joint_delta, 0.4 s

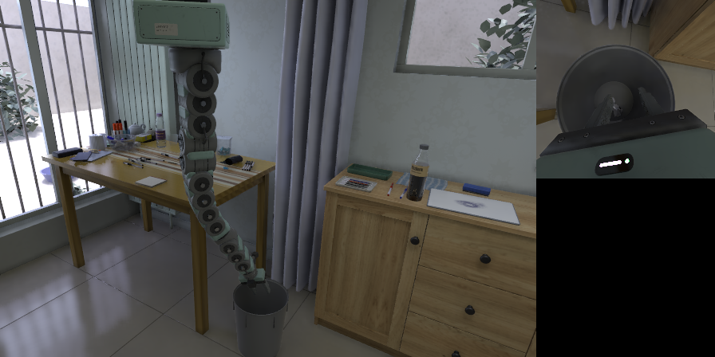R joints 67 0 -3 9 21 -2 106, 305 -239 313, 30 -36 -88, -29 -92 28, 55. Torso joints 203. Base. Camera -974 -135 1333, 94 -8 -34, -8 -100 4

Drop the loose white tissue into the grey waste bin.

R588447462588328430532506 B500500500
